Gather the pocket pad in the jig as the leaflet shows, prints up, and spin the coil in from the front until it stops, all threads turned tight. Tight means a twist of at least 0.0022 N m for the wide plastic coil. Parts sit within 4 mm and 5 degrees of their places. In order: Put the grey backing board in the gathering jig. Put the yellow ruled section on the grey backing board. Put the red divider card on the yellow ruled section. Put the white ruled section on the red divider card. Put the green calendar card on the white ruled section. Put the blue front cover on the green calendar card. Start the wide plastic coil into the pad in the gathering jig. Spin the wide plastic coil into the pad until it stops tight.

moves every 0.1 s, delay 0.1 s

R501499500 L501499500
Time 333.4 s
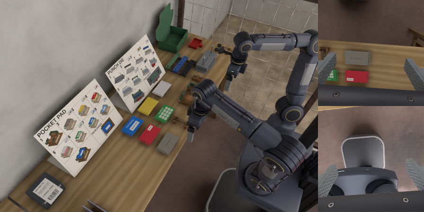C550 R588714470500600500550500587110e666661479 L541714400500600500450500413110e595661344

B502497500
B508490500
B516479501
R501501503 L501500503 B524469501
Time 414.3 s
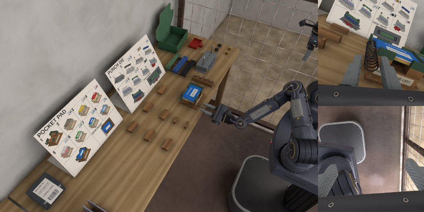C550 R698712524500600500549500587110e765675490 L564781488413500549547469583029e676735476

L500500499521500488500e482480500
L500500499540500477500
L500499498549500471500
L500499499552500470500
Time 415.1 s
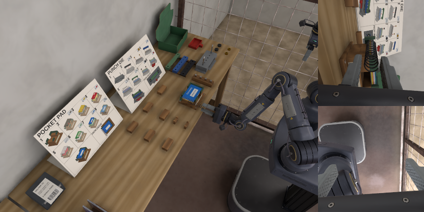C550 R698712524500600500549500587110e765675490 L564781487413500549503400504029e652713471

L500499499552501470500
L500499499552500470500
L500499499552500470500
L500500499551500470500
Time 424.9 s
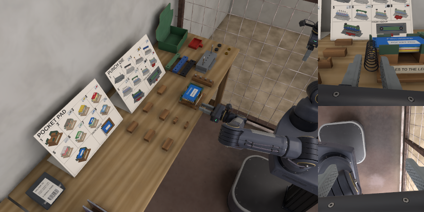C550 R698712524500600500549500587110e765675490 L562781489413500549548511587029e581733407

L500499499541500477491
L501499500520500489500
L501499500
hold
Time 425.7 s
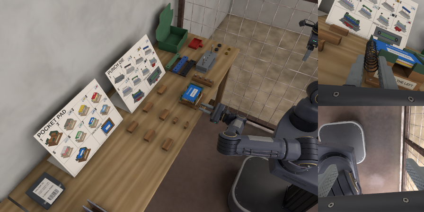C550 R698712524500600500549500587110e765675490 L561781489413500549548481586021e580741401

L500499500449500530500
L500499500449500529500
L500499500448500530500
L500499499449500530500
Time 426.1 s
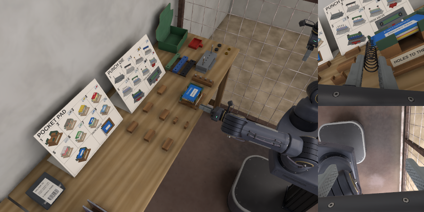C550 R698712524500600500549500587110e765675490 L561781489413500549539562568021e584724414

L500499499449500530500e523471534
L500499500449500530500
L500499500449500530500
L500499499449500529500
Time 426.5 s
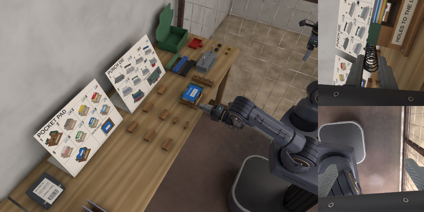C550 R698712524500600500549500587110e765675490 L561781489413500549502600503021e593712428

L500499499449499530500
L500499500448500531500
L500500500449500530500
L500499500449500530500
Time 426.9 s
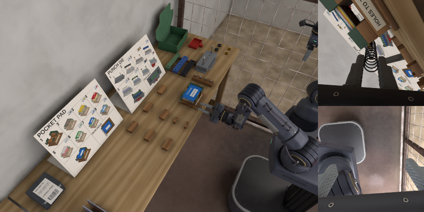C550 R698712524500600500549500587110e765675490 L560781489413500549463567436021e604706441

L500500499449500530500
L500499499449500530500
L500500499449499529500
L500500499448499530500e541504528
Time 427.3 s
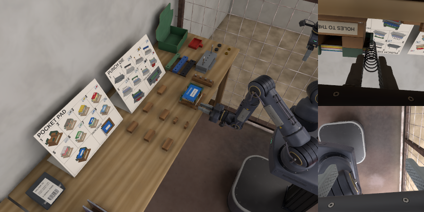C550 R698712524500600500549500587110e765675490 L560781489413500549451487414021e618703452

L500500500449500530500
L500499499449500530500
L500499499448500530500
L500500499448500530500
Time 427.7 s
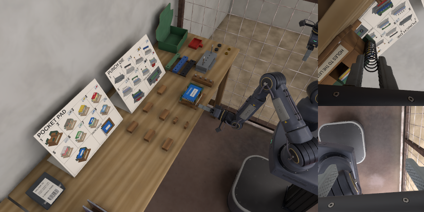C550 R698712524500600500549500587110e765675490 L560781490413500549469423445021e635706464

L500500499449500530500
L500500499449500530500
L500500499449500530500
L500500499449500529500
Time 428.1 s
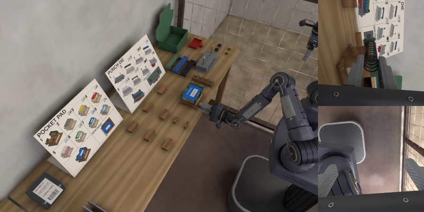C550 R698712525500600500549500587110e765675490 L559781490413500549514404525021e652715472

L500500499449500530500
L500500499450500530500
L500500499460500524500e526529503
L501499499480500512500
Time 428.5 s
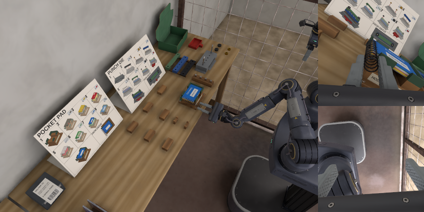C550 R698712524500600500549500587110e765675490 L559781490413500549545458579021e669731476

hold
L500500499500500500500
hold
hold
L500500499500500500508
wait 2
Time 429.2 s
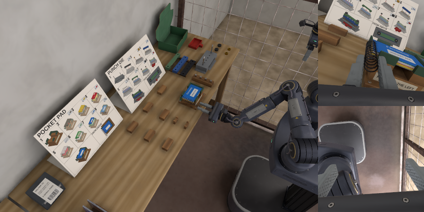C550 R698712524500600500549500587110e765674490 L559781490413500549547470583021e671734476

hold
hold
hold
L501499499512500493500
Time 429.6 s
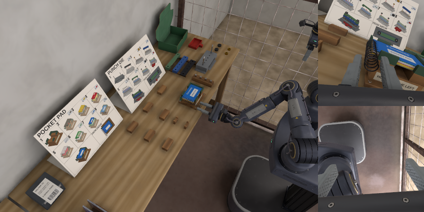C550 R698712524500600500549500587110e765674490 L559781490413500549547470583029e671734476

L501499498531500482500
L500499498546500473500
L499499499551500470500
L500499499552500470500
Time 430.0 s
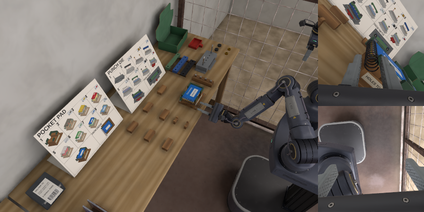C550 R698712524500600500549500587110e765674490 L559781490413500549531424556029e663725475

L500499499551500471500
L500500499551500471500e456472482
L500499499551500471500
L500499499552500470500
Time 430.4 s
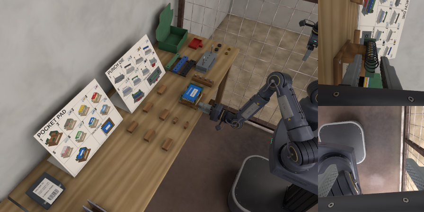C550 R698712525500600500549500587110e765674490 L559781490413500548492401486029e646712470

L500499499551501470500
L500500499552501470500
L500499499551500470500
L501499499551500471500
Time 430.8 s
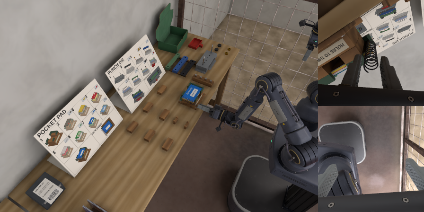C550 R698712525500600500549500587110e765675490 L559781490413500549458449425029e628705459

L501499499551501471500
L500500499551501471500
L500500499551500470500
L500499499551500470500
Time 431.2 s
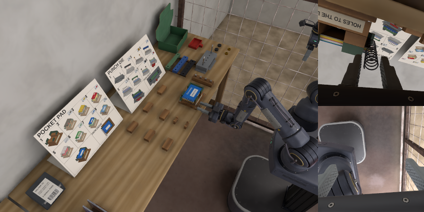C550 R698712524500600500549500587110e765675490 L559781490413500549454532417029e612704448

L501499499551501471500
L501499498551501471500
L501500498553500470500
L500499499552500470500e475519472
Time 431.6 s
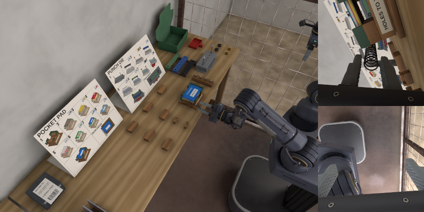C550 R698712524500600500549500587110e765675490 L559781490413500549482593467029e599708435

L500500500551500471500
L500499499552500470500
L500499499551501471500
L501500499552501471500
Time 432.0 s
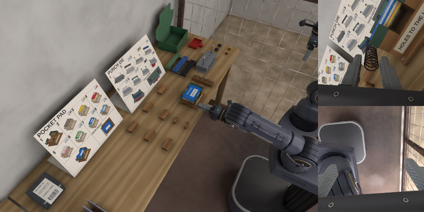C550 R698712524500600500549500587110e765675490 L559781490413501548523588541029e589716422

L501500499551500471500
L501499499552500470500e486534469
L501499499552500470500
L501500499551500471500
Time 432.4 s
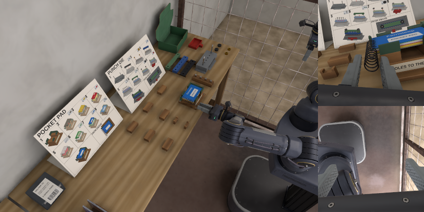C550 R698712524500600500549500587110e765675490 L559781490413500549548521585029e582730409

L500500499551500471500e496544473
L500499499541501477491
L501499499520501489500
L501499500
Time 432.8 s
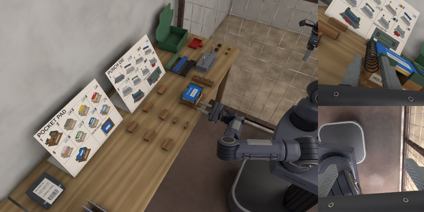C550 R698712524500600500549500587110e765674490 L559781490413500549542450576029e580747398

hold
hold
hold
L501500499489500507500
L501500499469500518500
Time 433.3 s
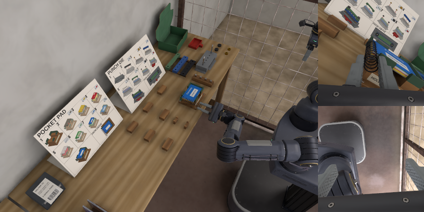C550 R698712524500600500549500587110e765674490 L559781490413500549542449575022e580748397

L500500500454500527500e503458527
L500499500449500530500
L500499500449500530500
L500499499449500530500
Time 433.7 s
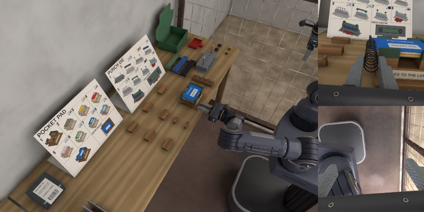C550 R698712524500600500549500587110e765675490 L559781490413500549549513586022e581734406

L500499499449500530500
L500499499448500530500e519466533
L500499500449500530500
L500499500449500530500
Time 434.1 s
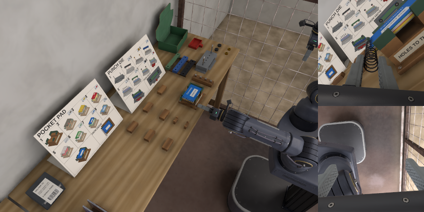C550 R698712524500600500549500587110e765675490 L559781490413500549527584548022e587719419

L500499500448500530500
L500499500449500530500
L500499500449500530500
L500499499448500530500
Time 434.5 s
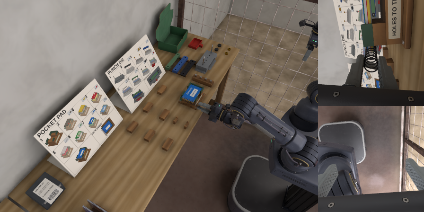C550 R698712524500600500549500587110e765675490 L558781490413500549486596476022e597709432

L500499499449500529500
L500500499448500530500
L500500500450500530500e535495531
L500499500449500530500
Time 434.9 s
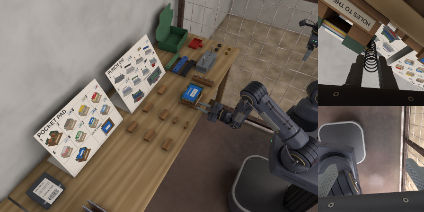C550 R698712524500600500549500587110e765675490 L558781491413500549455540420022e609704445

L500499500449500529500
L500499499449500530500
L500500499450500530500
L500500499450500530500
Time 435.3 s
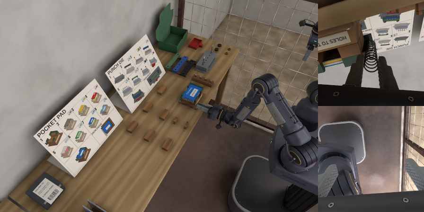C550 R698712524500600500549500587110e765675490 L558781491413500549455456422022e624704457

L500499499449500530500
L500499499448500530500
L500500499449500530500
L500500499448500530500
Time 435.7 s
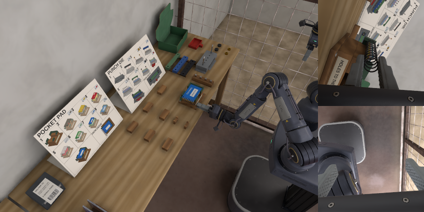C550 R698712525500600500549500587110e765675490 L557781491413500549487403478022e641709467

L500500499449500530500
L500500499449500530500
L500500499448500530500
L500500499448500530500
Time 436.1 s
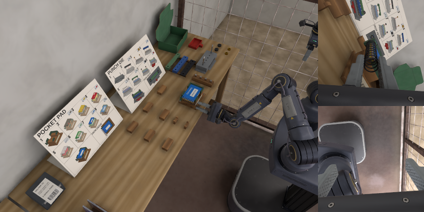C550 R698712525500600500549500587110e765675490 L557781491413500549524412542022e658721474

L500500499460500524500
L500500499480500512500
L500500499495500503500
hold
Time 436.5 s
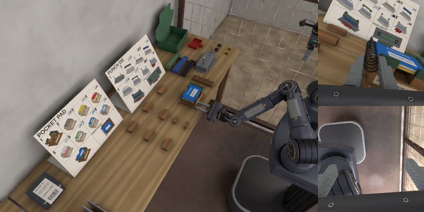C550 R698712524500600500549500587110e765675490 L557781491413500549546469583022e670735476

hold
L500500499500500500507
hold
hold
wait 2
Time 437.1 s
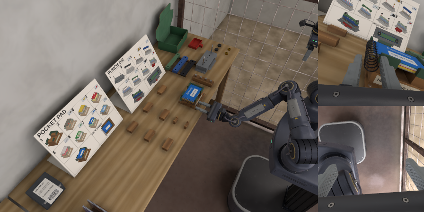C550 R698712524500600500549500587110e765675490 L557781491413500549547470583029e670735476

hold
L501499499512500493500
L501499499531500482500
L500499498546500473500
L499499498551500470500
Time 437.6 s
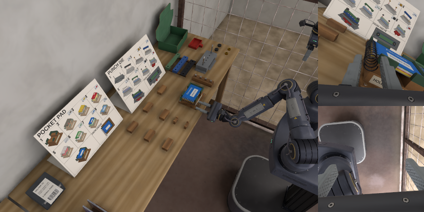C550 R698712524500600500549500587110e765675490 L557781492413500549544457579029e666730476

L500499499553500470500
L500499499552500470500
L500499499552500470500
L500499499551500471500
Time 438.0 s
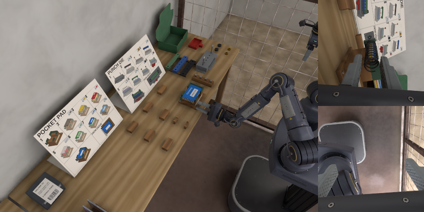C550 R698712524500600500549500587110e765675490 L557781491413500549508401514029e649715471

L500500499550500471500
L500500499552501470500
L500499499551501471500
L500499499552500470500
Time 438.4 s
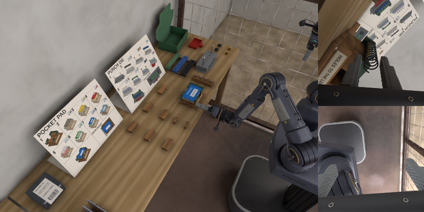C550 R698712525500600500549500587110e765675490 L557781491413500548469423444029e632706463

L501499499551500470500
L501499499552501470500
L500499499552501471500
L500500499552500470500
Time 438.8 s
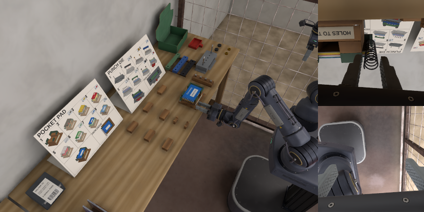C550 R698712524500600500549500587110e765675490 L557781491413500549451499413029e616704451

L500499499551500470500
L501499499551501470500
L501499499551501471500
L501500499552500471500
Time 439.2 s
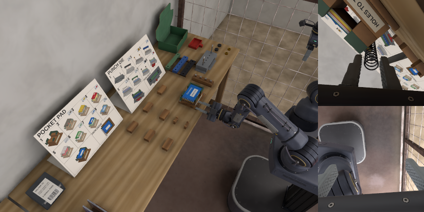C550 R698712524500600500549500587110e765675490 L557781491413501549469576443029e602706438

L500500499552500470500
L500500499551500471500
L500499499552500471500
L501499499551500471500e480524470
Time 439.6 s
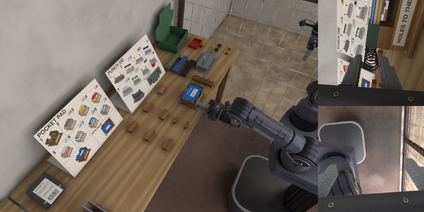C550 R698712524500600500549500587110e765675490 L557781491413501548508599514029e591714425

L501499499551501471500
L501499499552501470500
L500500499551500471500
L500500499551500471500e489536471
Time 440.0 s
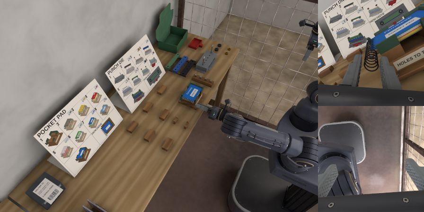C550 R698712524500600500549500587110e765675490 L557781491413501549542551575029e583726412

L501500500552500470500
L501499500553500470500
L501499499542500477491
L500499498521500489500
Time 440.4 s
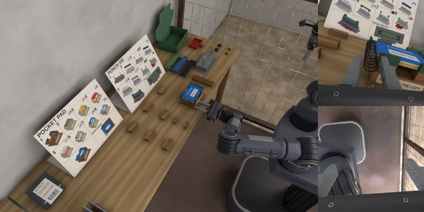C550 R698712524500600500549500587110e765675490 L557781491413501549546468583029e580743400

hold
hold
hold
hold
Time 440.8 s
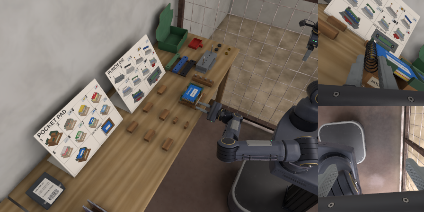C550 R698712524500600500549500587110e765675490 L557781491413500549542449575021e580748397

L501500500488500506500
L501500500468500518500e500470518
L500500500454501527500
L500499500448501530500
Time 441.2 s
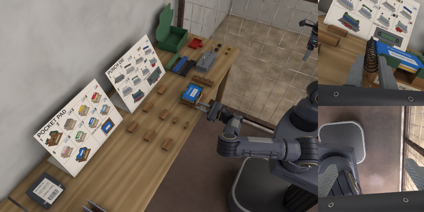C550 R698712524500600500549500587110e765675490 L557781491413500549548481586021e580743400

L500499500449500529500
L500499500449500530500e513461532
L500499499448500530500
L500499499448500530500
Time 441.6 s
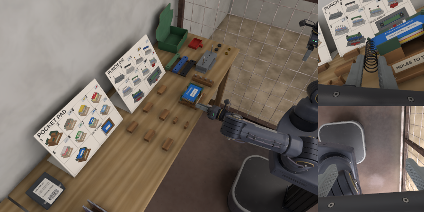C550 R698712524500600500549500587110e765674490 L557781492413500549538562568021e583726413

L500500499449500530500
L500500499448500530500
L500499499449500529500
L500499499449500529500
